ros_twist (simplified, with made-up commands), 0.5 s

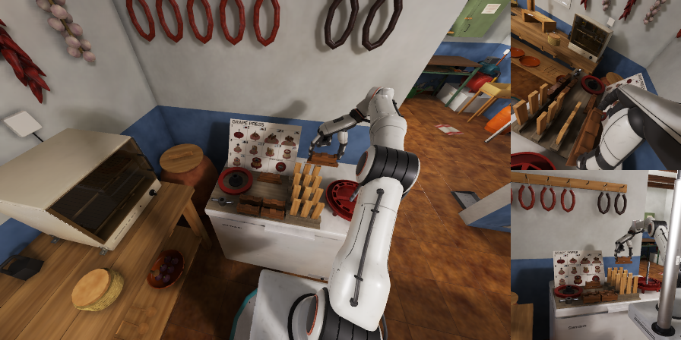R 693 -25 1100, -16 1 -99, 0 100 1, 72, tips 22 3 177, 22 129 178, 9 64 89, -14 60 80, -31 59 73. Base. Head 12 46. Camera 22 172 1637, 68 14 -72, 20 -98 0

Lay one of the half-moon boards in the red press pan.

twist: {linear: {x: -0.044, y: -0.258, z: -0.058}, angular: {x: 0.00, y: 0.00, z: 0.00}}
gripper: {position: 0.057}
thumb: {thumb_x: 0.000, thumb_y: 0.000, thumb_z: 0.000}
index: {index_x: 0.000, index_y: 0.000, index_z: 0.000}
middle: {middle_x: 0.000, middle_y: 0.000, middle_z: 0.000}
ring: {ring_x: 0.000, ring_y: 0.000, ring_z: 0.000}
little: {little_x: 0.000, little_y: 0.000, little_z: 0.000}
cmd_vel: {linear: {x: 0.000, y: 0.000}, angular: {z: 0.000}}
head: {pan: 0.00, tilt: 0.00}
